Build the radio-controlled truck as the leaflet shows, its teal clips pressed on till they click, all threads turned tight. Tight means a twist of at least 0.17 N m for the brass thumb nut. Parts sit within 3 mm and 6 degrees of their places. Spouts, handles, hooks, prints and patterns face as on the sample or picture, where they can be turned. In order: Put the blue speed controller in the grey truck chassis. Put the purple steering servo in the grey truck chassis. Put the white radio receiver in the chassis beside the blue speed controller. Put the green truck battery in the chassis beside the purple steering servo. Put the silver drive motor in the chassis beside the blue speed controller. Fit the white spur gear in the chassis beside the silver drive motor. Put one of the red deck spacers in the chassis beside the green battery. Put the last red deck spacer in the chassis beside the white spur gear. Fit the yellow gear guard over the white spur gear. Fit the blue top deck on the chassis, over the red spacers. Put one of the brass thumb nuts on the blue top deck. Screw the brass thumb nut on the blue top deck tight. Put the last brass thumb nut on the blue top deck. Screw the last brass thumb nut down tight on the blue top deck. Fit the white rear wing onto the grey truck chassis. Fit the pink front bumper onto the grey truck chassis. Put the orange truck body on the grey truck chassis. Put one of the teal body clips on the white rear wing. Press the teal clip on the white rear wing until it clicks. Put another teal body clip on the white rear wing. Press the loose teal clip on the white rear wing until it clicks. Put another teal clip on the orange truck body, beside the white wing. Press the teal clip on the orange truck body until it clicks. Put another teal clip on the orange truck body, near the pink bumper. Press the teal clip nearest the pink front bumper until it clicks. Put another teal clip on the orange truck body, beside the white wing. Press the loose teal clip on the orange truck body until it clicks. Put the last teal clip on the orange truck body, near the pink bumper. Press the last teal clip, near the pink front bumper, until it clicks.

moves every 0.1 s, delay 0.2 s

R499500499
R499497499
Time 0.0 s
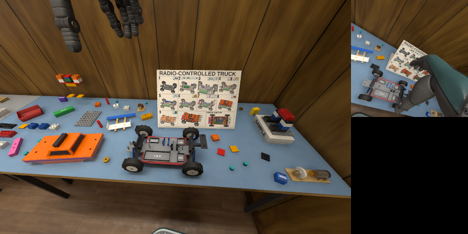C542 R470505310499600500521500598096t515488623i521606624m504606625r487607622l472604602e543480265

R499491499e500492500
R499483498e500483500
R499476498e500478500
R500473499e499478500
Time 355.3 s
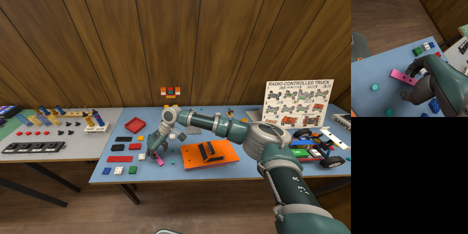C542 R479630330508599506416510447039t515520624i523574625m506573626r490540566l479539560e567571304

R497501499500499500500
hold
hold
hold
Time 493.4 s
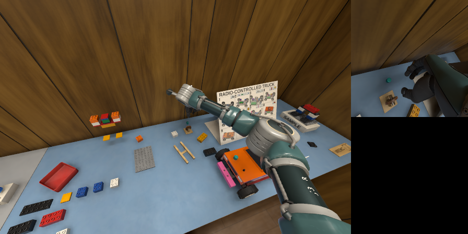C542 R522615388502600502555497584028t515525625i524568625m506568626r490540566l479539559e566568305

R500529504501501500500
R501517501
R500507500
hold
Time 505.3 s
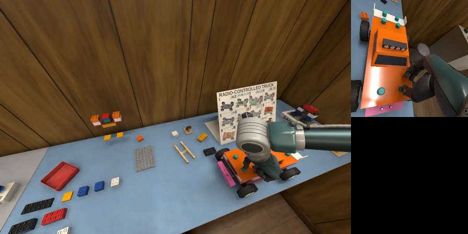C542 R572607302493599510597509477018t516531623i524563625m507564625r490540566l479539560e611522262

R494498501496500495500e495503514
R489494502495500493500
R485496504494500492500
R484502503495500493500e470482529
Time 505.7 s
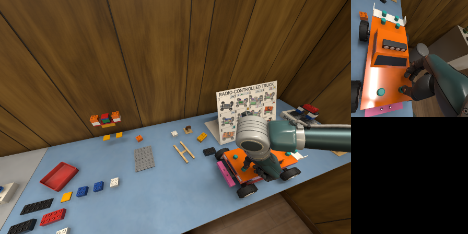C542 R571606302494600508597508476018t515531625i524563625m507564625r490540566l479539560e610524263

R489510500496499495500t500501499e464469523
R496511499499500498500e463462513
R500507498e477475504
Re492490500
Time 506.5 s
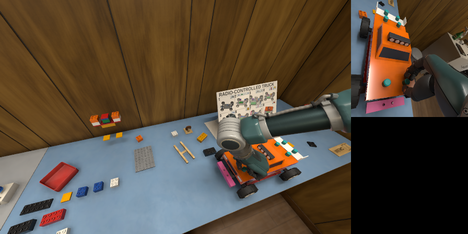C542 R567609303503600501597497476018t515531624i524563625m507564625r490540566l479539560e592510275

Rt500504500i500495500m500496500
hold
Rt500504500i500494500m500496500
Rt500499500i500494500m500495500
Rt500499500i500499500
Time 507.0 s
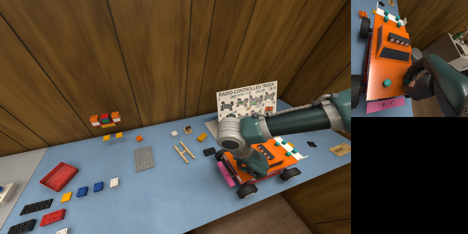C542 R566609303503600501597497476012t515533624i524560626m507561625r490540566l479539560e592510275

Rt500503499i499498499m499500500
Rt501509498i499497498m499499499r500500499l500500499
Rt501512497i499494498m499498498r500500497l500500497
Rt501509498i499495499
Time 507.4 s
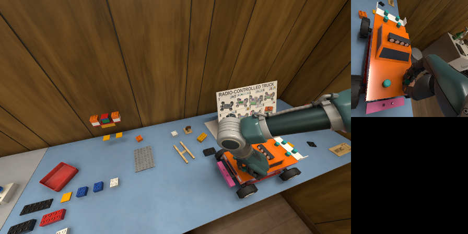C542 R566609303503600501597497476010t515533624i524558626m506559625r490540566l479539560e592510275

R499498499r500500497l501500497e505505499
R499497499i498494498m500497499r500500497l501501498e508507498
R499497499l501501498e509508498
R499497499t501509497r500500497l500500498e507506498
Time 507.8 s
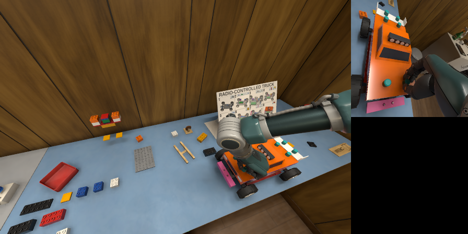C542 R566609303503600501597497476009t515535624i524558626m506559625r490540562l479539556e592510275

R499497499t501511496i499493497m500496498l500500498
Rr500501497l500500498
Rt501512496l500501498
Ri498493498r500501498l500501498
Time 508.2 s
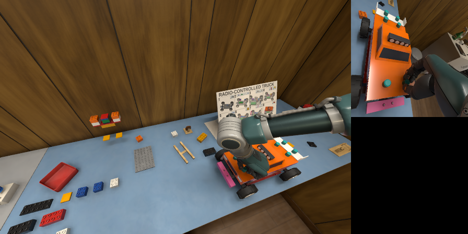C542 R566609302503600501597497476008t515535624i524557626m506558625r490540559l479540554e595513275

Rt500506498i499496499m500498499r500500499l500500499
Rt500499500i500499500m500499500r500499501l500499501
Ri500501500m500501500
Rt500499500i500502500m500502500
Rt500498500i500503500m500503500
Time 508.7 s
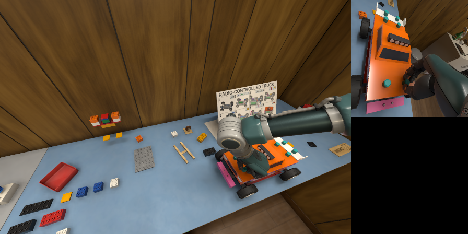C542 R566608303504600501597497476010t515533624i524558626m506559625r490540558l478540552e595513275

Rt500497500i500503500m500503500
Rt500492500i500509500m500508500r500500502l501500502
Rt500487500i500514499m500513500l500500503
Rt500483500i500517499m500517500r500501504l500500503
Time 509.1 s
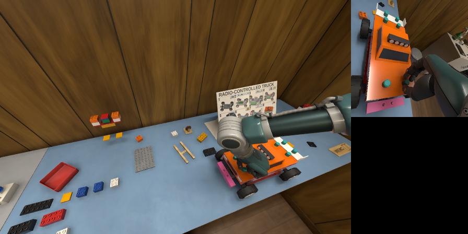C542 R566608303503600501597497476016t515531624i524561626m506562625r490540559l478540553e595512275

Rt500482500i499518500m500518500r500500504l500500503
Rt500482500i499518500m500518500r500500504
Rt500485500i500515500m500515500l500500502
Rr500500502
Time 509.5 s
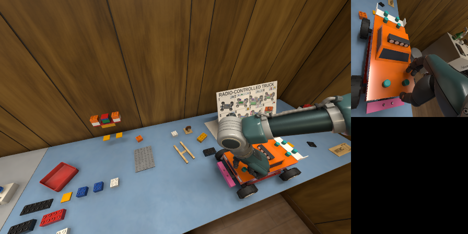C542 R567608303503600501597497476055t515512624i524582626m506582625r490540563l478540557e595512275

Ri500504500l500500501
Rl501499501
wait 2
R499499499
R499494499e504502496
R499486500e510504492
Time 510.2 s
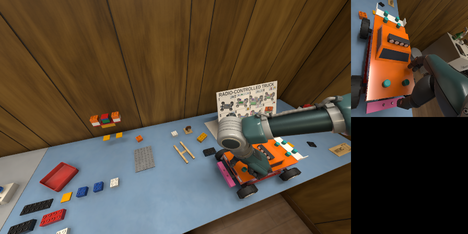C542 R566608303503600501597497476080t515499624i524594625m506594625r491540566l479539559e595512275

R499477500e511501488
R499470499
R502462500
R507454500e505480470
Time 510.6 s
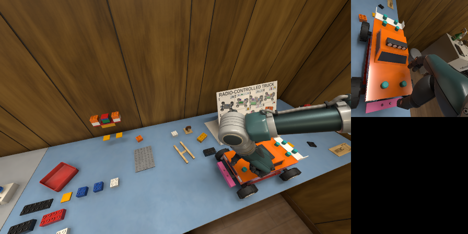C542 R567603303503600501597497476080t515499624i524594625m506594625r491540566l479539559e598513272

R513452501500500501500e508482464
R518456501500500502500e511489464
R518465501500501502500
R514475501
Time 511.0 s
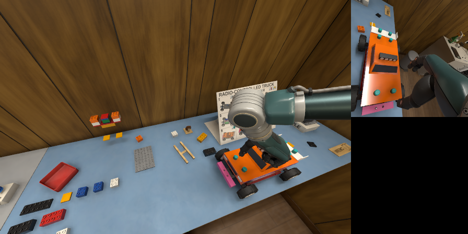C542 R570585303503600501597498476080t515499624i524594625m506594625r491540566l479539559e600506260

R508485501500500501500
hold
R499498499
hold
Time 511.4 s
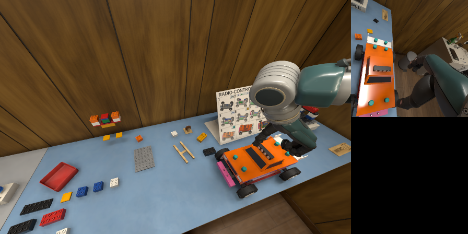C542 R576574304500600501597501476080t515499624i524594625m506594625r491540566l479539559e604505251

hold
hold
hold
hold
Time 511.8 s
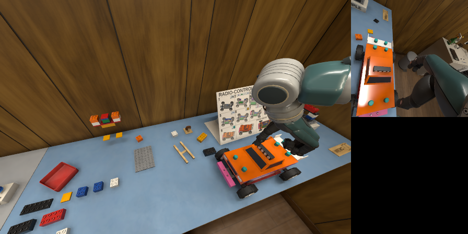C542 R576573304499600501597501476080t515499624i524594625m506594625r491540566l479539559e604505251

hold
hold
hold
hold
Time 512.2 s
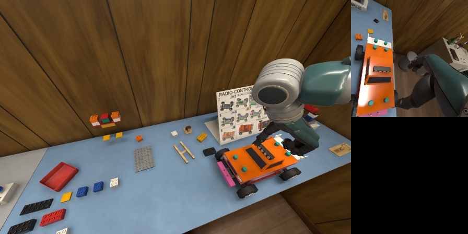C542 R576573304499600501597501476080t515499624i524594625m506594625r491540566l479539559e604505251

hold
hold
hold
hold
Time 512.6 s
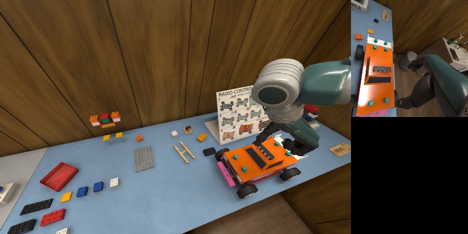C542 R576573304499600501597501476080t515499624i524594625m506594625r491540566l479539559e604505251

done
